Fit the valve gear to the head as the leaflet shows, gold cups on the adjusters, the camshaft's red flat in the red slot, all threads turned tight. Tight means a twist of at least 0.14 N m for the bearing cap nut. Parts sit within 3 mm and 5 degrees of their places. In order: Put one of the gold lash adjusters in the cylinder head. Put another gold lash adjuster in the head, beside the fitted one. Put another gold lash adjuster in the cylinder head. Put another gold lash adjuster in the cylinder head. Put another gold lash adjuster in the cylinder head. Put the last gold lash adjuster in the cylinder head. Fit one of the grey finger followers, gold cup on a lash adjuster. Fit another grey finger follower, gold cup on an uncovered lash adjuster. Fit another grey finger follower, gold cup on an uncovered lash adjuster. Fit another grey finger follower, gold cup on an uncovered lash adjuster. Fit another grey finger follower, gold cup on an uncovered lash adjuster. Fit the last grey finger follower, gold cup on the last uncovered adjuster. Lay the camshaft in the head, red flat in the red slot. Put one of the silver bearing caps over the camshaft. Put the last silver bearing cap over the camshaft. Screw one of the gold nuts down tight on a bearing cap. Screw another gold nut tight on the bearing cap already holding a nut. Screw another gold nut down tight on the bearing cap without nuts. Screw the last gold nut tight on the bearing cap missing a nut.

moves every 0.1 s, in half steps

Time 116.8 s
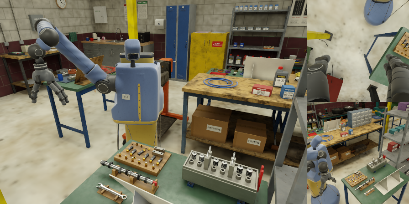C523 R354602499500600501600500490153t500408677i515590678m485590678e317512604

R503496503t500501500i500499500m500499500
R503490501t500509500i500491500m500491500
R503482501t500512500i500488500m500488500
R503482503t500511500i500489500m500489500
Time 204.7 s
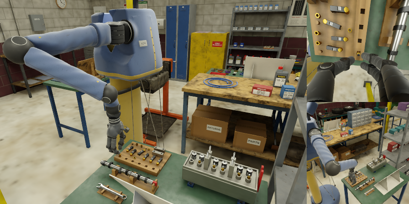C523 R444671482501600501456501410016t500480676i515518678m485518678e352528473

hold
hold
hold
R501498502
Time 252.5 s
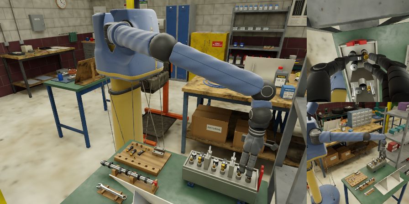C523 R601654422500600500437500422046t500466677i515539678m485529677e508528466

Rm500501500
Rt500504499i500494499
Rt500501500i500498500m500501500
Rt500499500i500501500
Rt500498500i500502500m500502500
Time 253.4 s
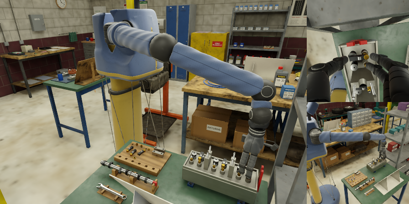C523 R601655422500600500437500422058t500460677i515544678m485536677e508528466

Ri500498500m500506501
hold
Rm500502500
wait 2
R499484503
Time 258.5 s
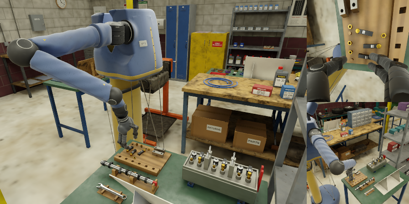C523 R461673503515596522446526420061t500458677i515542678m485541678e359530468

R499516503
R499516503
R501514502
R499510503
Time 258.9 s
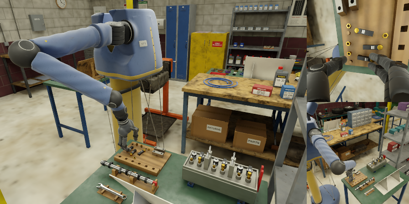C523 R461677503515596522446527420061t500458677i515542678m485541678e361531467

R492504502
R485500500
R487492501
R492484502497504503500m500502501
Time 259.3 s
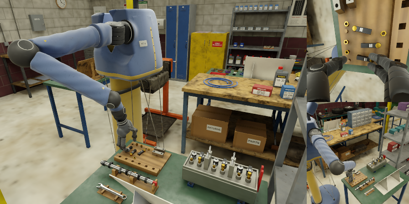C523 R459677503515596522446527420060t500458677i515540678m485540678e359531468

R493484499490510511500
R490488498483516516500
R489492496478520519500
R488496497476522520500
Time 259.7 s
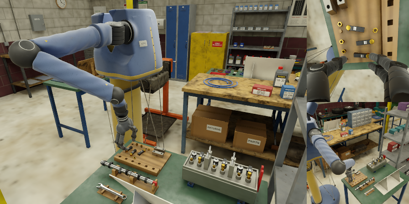C523 R457675501507599510436512424061t500458677i515541678m485541678e363532466

R491500500483516515500
R494504501490508507500
hold
hold
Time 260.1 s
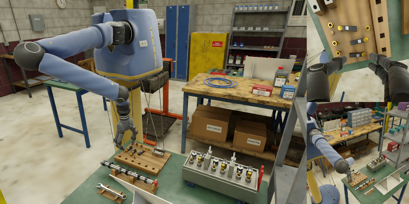C523 R455676500502600501429502429061t500458677i515541678m485541678e368533463

hold
hold
hold
hold
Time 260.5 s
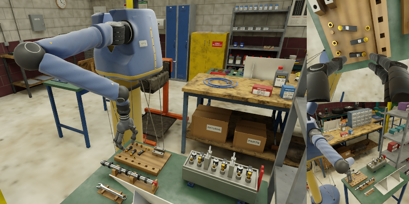C523 R455676500501600501430502429061t500458677i515541678m485541678e369533463

hold
R499500503
hold
hold
hold
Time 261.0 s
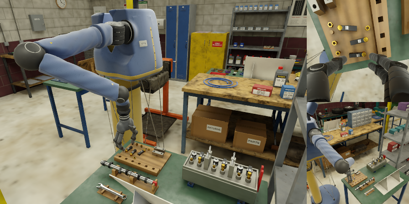C523 R455676500501600501430502429061t500458677i515541678m485541678e369533463

R502502504499502503500
R503510503499504503500
R503518503
R501524502
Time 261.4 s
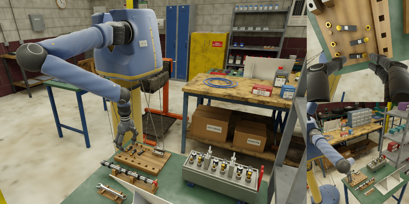C523 R455679500500600500428500430061t500458677i515541678m485541678e372535461

R499522503
R500514504
R499506503
hold
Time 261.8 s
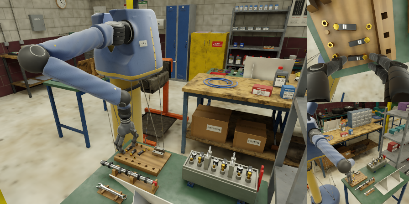C523 R455682500500600500428500430061t500458677i515541678m485541678e374536460

Rt500505500i500495500m500495500
hold
hold
Rt500505500i500495500m500495500
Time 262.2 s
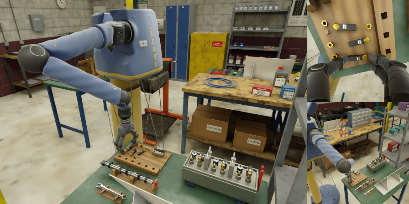C523 R455682500500600500428500430057t500460677i515538678m485540678e373536461

Rt500505500i500495500m500495500
Rt500505500
Rt500501500i500501500m500495500
Rm500495500
Rt500503499i500498500m500499500
Rt500506499i500496500m500497500
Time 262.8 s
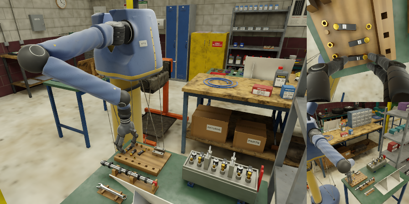C523 R455682500500600500428500430054t500461677i515537678m485538678e373536461

Rt500510498i500493499m500495499
Rm500494499
Ri500492499
Ri500492499m500497500
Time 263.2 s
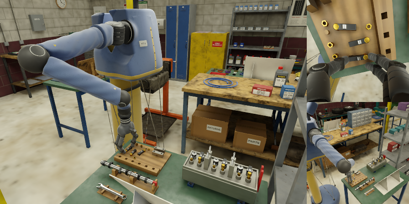C523 R455682500500600500428500430048t500464676i515537678m485532677e373536461

Rm500498500
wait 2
R501490502
R504472500
R517452494t500507499i500489499m500499500
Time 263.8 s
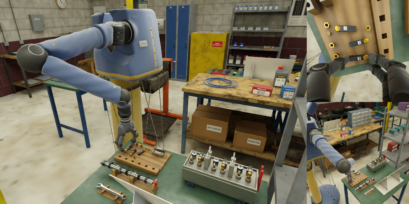C523 R456679500500600500428501430047t500465676i515538678m485531677e372535461

R535438486
R563444469500498500500
R585456456500496500500e563484469
R598464450500496500500
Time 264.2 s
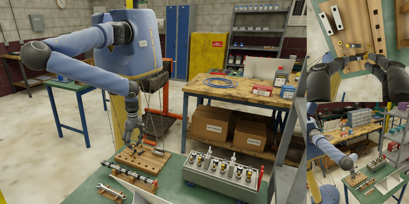C523 R471668492501600501430501429047t500465677i515537679m485530677e379532457

R599464448500496500500i500491498
R596466449501496502500t500506499m500501500
R596464449498496501500
R598464450498496501500t500505499e579486475
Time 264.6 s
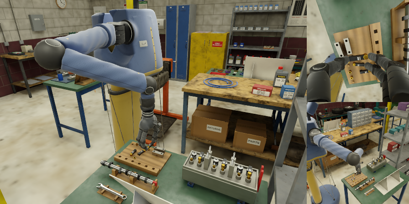C523 R492661481501600501432501427047t500465677i515537679m485531677e397530451

R597464448498496501500e578482477
R597464448500496500500i500490498e578482482
R596464449499496498500t500506499e573484486
R597462448497496499500e576482487
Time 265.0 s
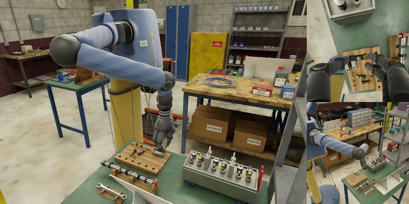C523 R513654469501600501434501425047t500464677i515537679m485531677e415526447

R596464449497496499500e579488490
R596462449499496498500e577488491
R594464450500496500500e579484494
R585468456498496501500
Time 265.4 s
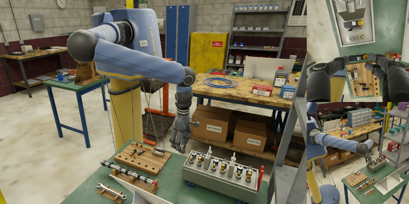C523 R534647457500600501436501423047t500464677i515537679m485531677e432522445

R574474464
R550494475497498499500
R529516487
R511528495
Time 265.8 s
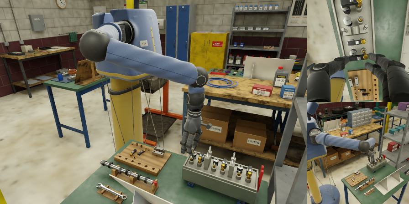C523 R544648452500600501437501422047t500464677i515537679m485531677e443522446

R503526501
R498516505
hold
R501496502499500498500
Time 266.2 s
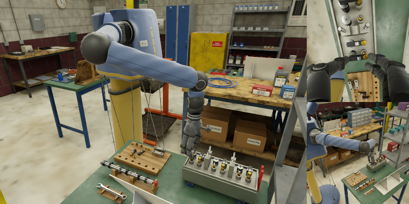C523 R544652452500600501437501422047t500464677i515537679m485531677e444524446

hold
hold
hold
R500502504500502500500
R500506504
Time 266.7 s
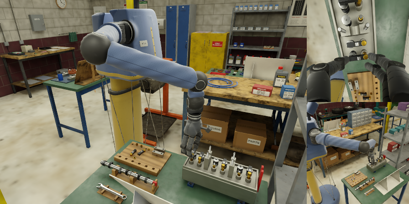C523 R544652452501600501437501423047t500464677i515537679m485531677e444524446

R499508503
R499506503
R499504503
hold
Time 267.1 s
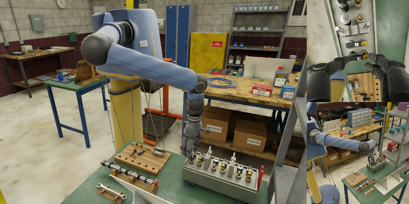C523 R544654452501600501437501423047t500464677i515537679m485531677e444525446

hold
Rt500504499i500493498
Rt500501500i500498500
Rt500499500i500501500m500501500
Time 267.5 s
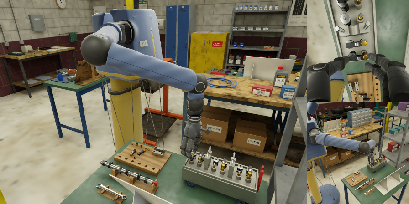C523 R544654452501600501437501423048t500464677i515538678m485531677e444525446

Rt500498500i500502500m500503500
Rt500497500i500503500m500504500
Rt500496500i500504500m500505500
Rt500495500i500504500m500507501
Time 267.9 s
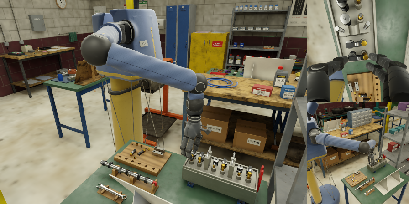C523 R544654452501600501437501423056t500460677i515541679m485535677e444525446

Rt500497500i500501500
hold
Rm500502500
hold
Rm500501500
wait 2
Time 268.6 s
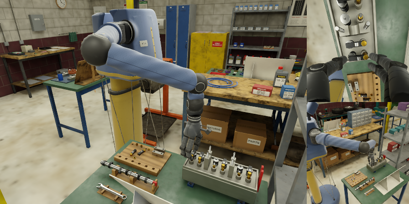C523 R544654452501600501437501423061t500458677i515541679m485540678e444525446

R500482504
R498468505
R486460513502502499500e481480498
R471462522504502498500
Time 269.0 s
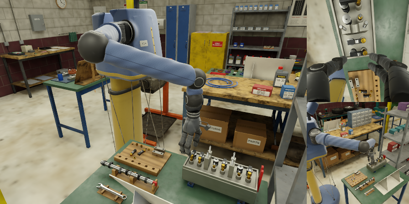C523 R542648453502600501436502423061t500458677i515541679m485540678e442523446

R449480537505502496500
R429506551506502495500
R414522557508502494500
R409528562507502492500
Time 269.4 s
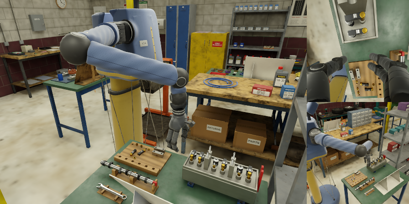C523 R526650464506600506435508424061t500458677i515541679m485540678e425524446

R408530564507502492500e397522515
R408530564510502493500e396518519
R408530564510502493500e396518524
R408530564510502493500e396516528
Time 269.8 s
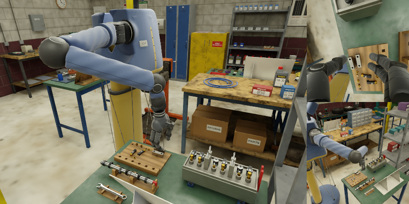C523 R506657477511599511435516426061t500458677i515541679m485540678e403528449

R407530565510504493500
R408528562509504491500
R411528561507502492500
R421528554508502494500
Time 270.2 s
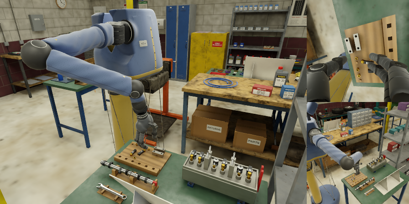C523 R487663490517597517434524429061t500458677i515541679m485540678e380531457

R445534539506502495500
R468540526
R486538513502500499500
R495530504
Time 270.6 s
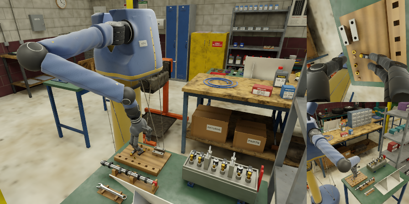C523 R480672494518596519434526430061t500458677i515541679m485540678e373533460

R499514503
R499502503
hold
hold
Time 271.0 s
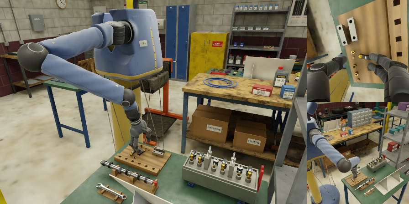C523 R480673494519596519434527430061t500458677i515541679m485540678e374534460

hold
hold
R500504504
R500512504500502500500
R500516504e507502497
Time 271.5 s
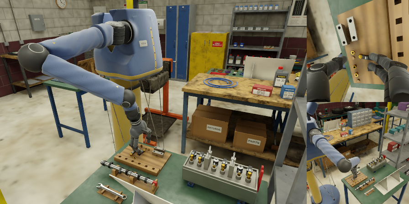C523 R480675495519596519433527430061t500458677i515541679m485540678e374535460

R499516503e507500497
R501512502
R499510503
R504504498
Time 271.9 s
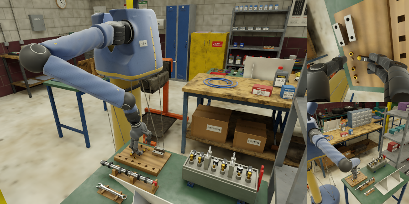C523 R480678494518596519433526430060t500458677i515540678m485539678e376535459

R509504491m500502501
R515502484i500501500
R517502479m500504501
R515502480i500502500
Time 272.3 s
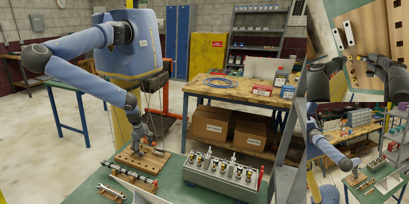C523 R483678491518597519433526431058t500458677i515539678m485538677e378535458

R511500486i500503500m500505501
R506492493500500500500m500506501
R501484497502500504500
R497484499505502515500m500504501
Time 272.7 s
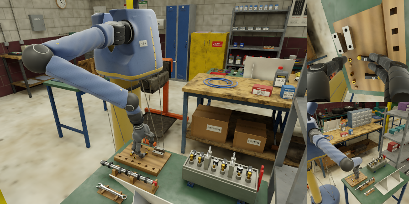C523 R484677489517597519433526431062t500458677i515541678m485543678e380535457

R497488497507506530500i500500501m500499500
R498492496509510542500e611500460
R495494494508512551500i500499500e636500457
R497492493507510549500m500498500
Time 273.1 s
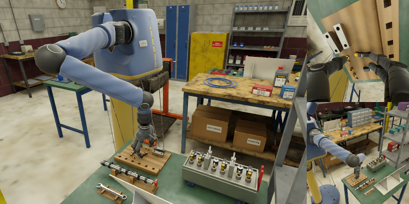C523 R482676487492597525423510437062t500458677i515542679m485542678e400535450

R496494495505508544500
R495498498503504530500
R496502502501502517500
hold
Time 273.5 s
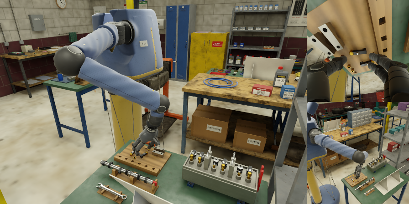C523 R481676486472592528420494440061t500458677i515541678m485541678e416536447

hold
hold
hold
hold
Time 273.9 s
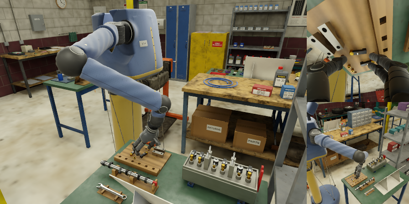C523 R481676486471591528420493440061t500458677i515541678m485541678e418536447

hold
R497502503500502500500
R497508503500504500500
R497518503500504500500
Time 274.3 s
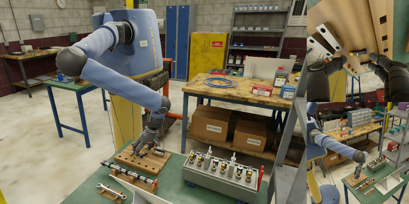C523 R480677486471591529419493441061t500458677i515541678m485541678e418537447

R499522503
R500520504
R500516504
R499508503
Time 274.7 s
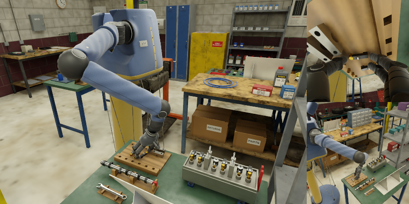C523 R480681487472591529419493442060t500459677i515541678m485541678e419539447

Rt500504500i500496500m500495500
Rt500505500i500495500
Rm500494499
Rt500505500m500495500
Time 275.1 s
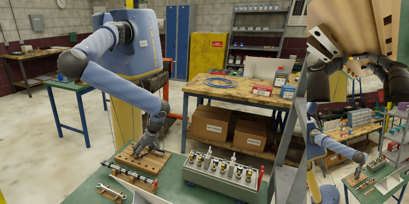C523 R480681487472591529419494442056t500460677i515541678m485536678e419539447

Rt500505500
Rm500498500
Rt500502499i500498500
Rt500505499i500496500m500496499
